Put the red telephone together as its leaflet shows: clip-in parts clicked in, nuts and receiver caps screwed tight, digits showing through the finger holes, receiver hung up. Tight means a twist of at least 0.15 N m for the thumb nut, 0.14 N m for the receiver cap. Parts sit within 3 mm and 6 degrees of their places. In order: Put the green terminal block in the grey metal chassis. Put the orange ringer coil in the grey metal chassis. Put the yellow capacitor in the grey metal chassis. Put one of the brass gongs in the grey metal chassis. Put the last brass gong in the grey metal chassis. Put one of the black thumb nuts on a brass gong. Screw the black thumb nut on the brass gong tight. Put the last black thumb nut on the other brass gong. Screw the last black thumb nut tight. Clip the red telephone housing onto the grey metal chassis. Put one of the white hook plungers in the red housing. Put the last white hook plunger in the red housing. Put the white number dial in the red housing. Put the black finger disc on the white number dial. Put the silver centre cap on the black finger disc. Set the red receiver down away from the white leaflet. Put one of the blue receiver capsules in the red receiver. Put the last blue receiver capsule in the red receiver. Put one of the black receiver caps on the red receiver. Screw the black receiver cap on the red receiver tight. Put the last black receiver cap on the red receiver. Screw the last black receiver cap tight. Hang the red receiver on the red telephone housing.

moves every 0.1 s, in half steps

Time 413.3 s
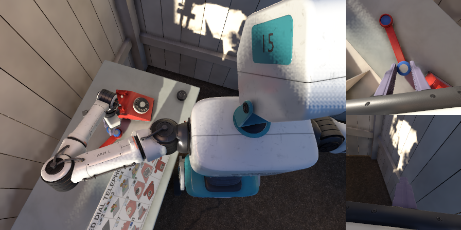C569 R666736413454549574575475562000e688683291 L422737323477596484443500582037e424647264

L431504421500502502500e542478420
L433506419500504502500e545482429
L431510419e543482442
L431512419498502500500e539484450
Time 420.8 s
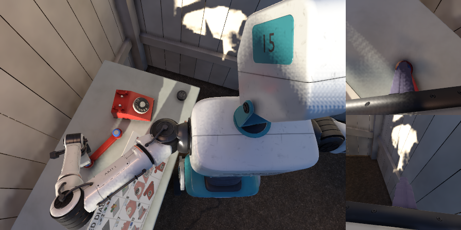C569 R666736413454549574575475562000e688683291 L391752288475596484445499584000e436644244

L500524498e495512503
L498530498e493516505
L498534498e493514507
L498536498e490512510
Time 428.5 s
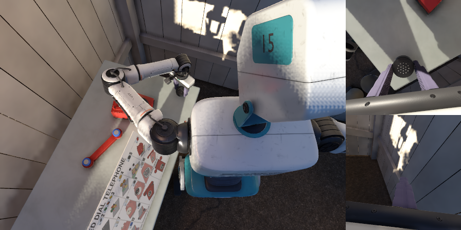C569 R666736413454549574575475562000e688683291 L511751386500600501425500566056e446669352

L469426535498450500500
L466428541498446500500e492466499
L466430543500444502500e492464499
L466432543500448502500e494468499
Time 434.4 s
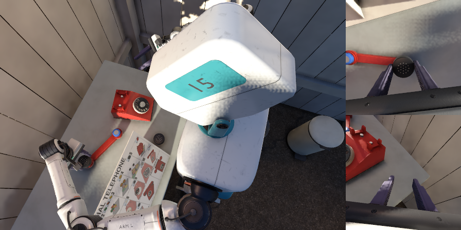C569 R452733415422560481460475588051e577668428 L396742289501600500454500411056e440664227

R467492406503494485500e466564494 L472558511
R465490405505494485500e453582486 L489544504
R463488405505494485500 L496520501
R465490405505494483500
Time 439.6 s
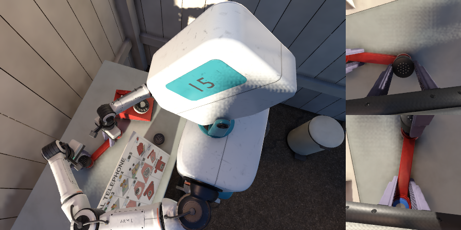C569 R417761316479595476425500567031e495700371 L393750290500600500454500411056e440668232

L498520500
L498522500
L500520500
L500516500
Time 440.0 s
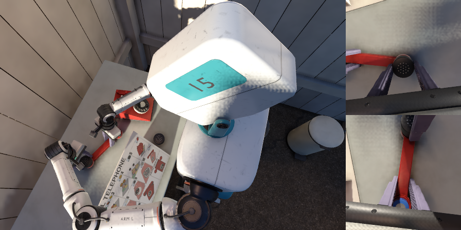C569 R417761316479595476425500567031e495700371 L393754290500600500454500411056e440670233

hold
L500502500500500502500
hold
hold
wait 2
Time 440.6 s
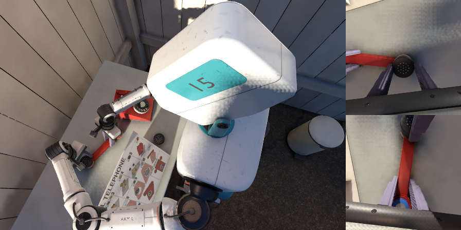C569 R417761316479595477426500567031e495700371 L393755290500600500454500411056e440670233

L500502500500542500500
L500502500500584500500
L500502500500598500500
L500502500500600500500
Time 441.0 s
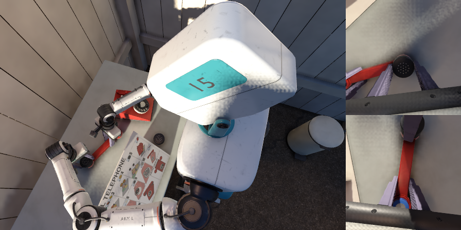C569 R417761316479595476426500567031e495700371 L393755290500600500417500443056e440670233

L500502498500600500500
L498502498500600500500
L498502498500600500500
L498502500500600500500
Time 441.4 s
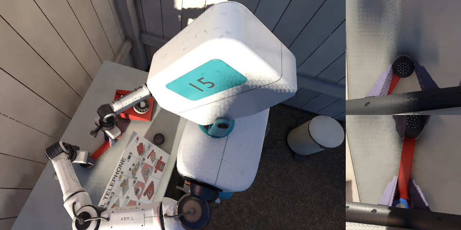C569 R417761316479595476426500567031e495700371 L393755290500600500401500516056e440670233

L498502500500598500500
L498502500500598500500
L498502498500600500500
L498502498500600500500
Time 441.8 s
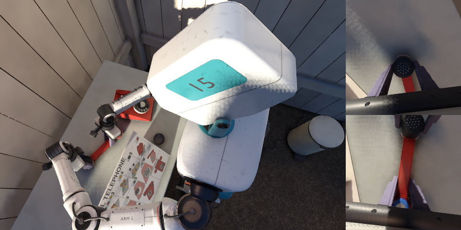C569 R417761316479595476426500567031e495700371 L394755290500600500439500579056e440669233

L498502500500600500500
L498502500500600500500
L498502500500600500500
L498502500500600500500
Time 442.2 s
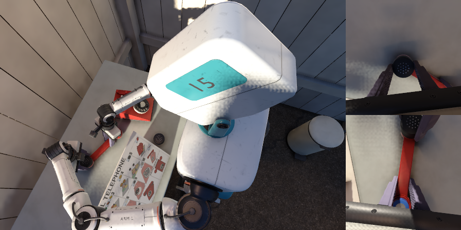C569 R417761316479595476426500567031e495700371 L393755290500600500501500600056e440669233

L498502500500598500500
L498502500500592502500
L498502500500558502500
hold
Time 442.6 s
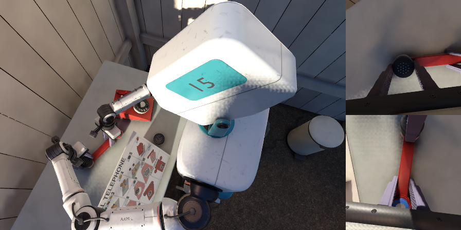C569 R417761316479595477426500567031e495700371 L393755290500600500564500577056e440669233

hold
L498502500500500500500
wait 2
L498502500500498500512
hold
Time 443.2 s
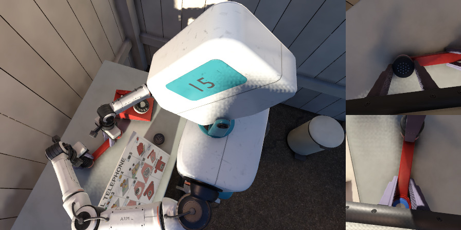C569 R417761316479595476426500567031e495700371 L393755290500600500567500574056e440669233

hold
hold
hold
hold
L502500500500494500500
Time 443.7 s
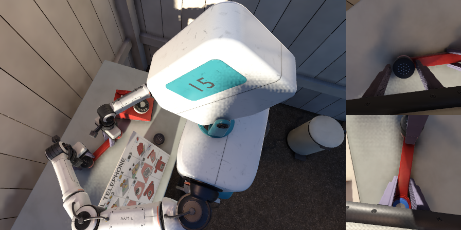C569 R417761316479595476425500567031e495700371 L393755290500600500567500574068e440669233

L502500500500454500500
L500500500500412500500
L500500500500394500500
L500500500500392500500e498492500
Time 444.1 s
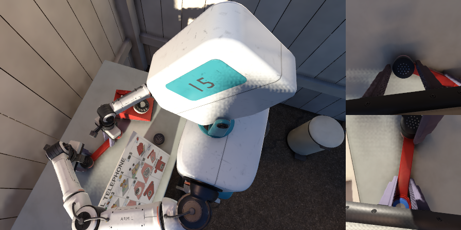C569 R417761316479595476425500567031e495700371 L393755290500600500508500600068e440669233

L500500500500392500500
L500498500500390500500
L500500500500390500500
L500500500500392500500
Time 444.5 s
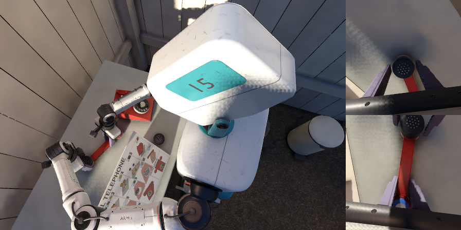C569 R417761316479595476425500567031e495700371 L393755290500600500440500580068e439669233

L500500500500392500500
L500500500500390502500
L500500500500390502500
L500500500502390500500
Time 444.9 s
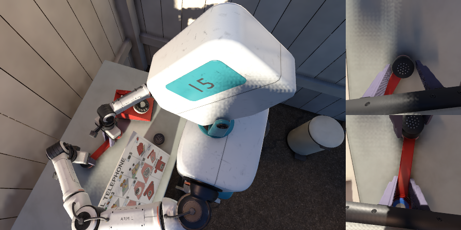C569 R417761316479595476425500567031e495700371 L393755290499600500400499500068e440669233

L500500500502390500500
L500500500500392500500
L500500500500392500500
L500502500500390500500
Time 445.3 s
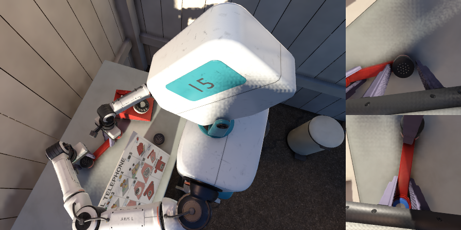C569 R417761316479595476425500567031e495700371 L393755290500600500433500426068e440670233

L500500500500390500500
L500500500500392500500
L500500500500392500500
L500500500500390500500
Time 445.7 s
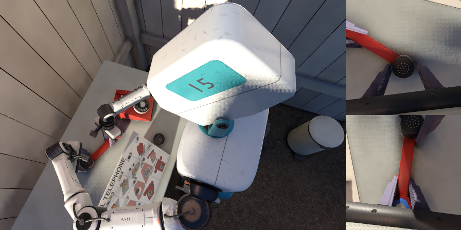C569 R417761316479595476425500567031e495700371 L393755290500600500509500400068e440671233

L500500500500390502500
L500500500500392500500
L500500500500392500500
L500500500500390500500
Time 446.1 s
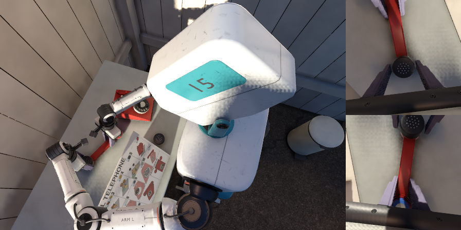C569 R417761316479595476425500567031e495700371 L393755290500600500579500439068e440672233

L500500500500390500500
L500500500500390500500
L500500500500392500500
L500500500500400500500
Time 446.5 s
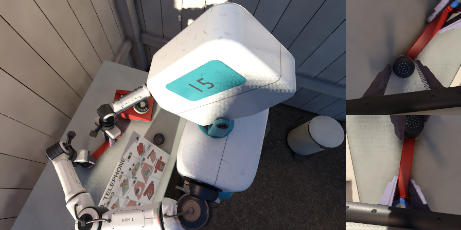C569 R417761316479595476425500567031e495700371 L393755289500600500600500507068e441673233

L500500500500436500500
hold
hold
L500500500500500500486
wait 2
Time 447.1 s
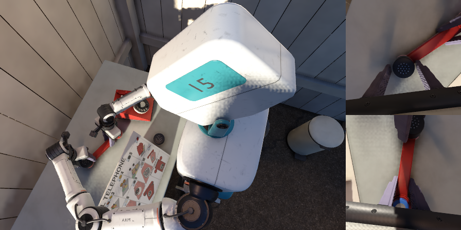C569 R417761316479595476425500567031e495700371 L393755290500600500594500535068e441674233

hold
hold
L500500500
L500500500500508500500
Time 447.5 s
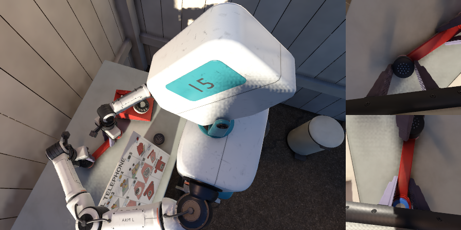C569 R417761316479595476425500567031e495700371 L393755290500600500594500534057e441674233

L500500500500546500500
L500500500500586500500
L500500500500606500500
L500500500500610500500
